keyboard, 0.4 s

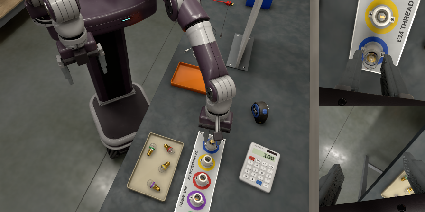R -221 533 496, 0 100 0, 91 0 42, 94. L 176 719 371, 7 99 -15, -95 11 30, 31. Camera 779, 0 82 57, 100 0 0

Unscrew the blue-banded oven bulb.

L> d1 i3 e51 l7
